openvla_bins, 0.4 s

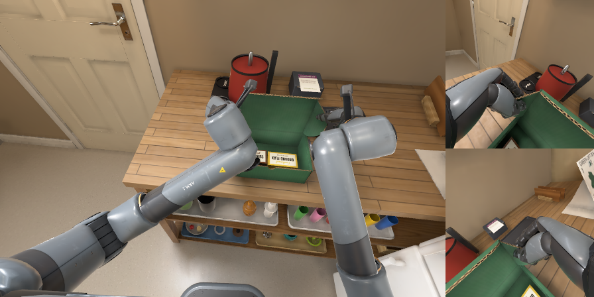R 281 -90 584, -37 -16 92, 91 -24 32, 0, tips 17 39 123, 24 52 125, 6 54 123, -14 43 56. L 34 -112 613, 53 -4 85, 78 43 -46, 0, tips 16 -37 123, 24 -51 124, 6 -52 123, -14 -43 56. Base. Head 2 52. Camera 592, 0 -61 -79

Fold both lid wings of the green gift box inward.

121 129 129 125 108 155 0 127 122 131 128 131 130 128 131 130 128 128 128 134 128 127 117 143 100 0 127 134 131 128 126 129 128 126 129 128 128 128 128 128 128 128 128
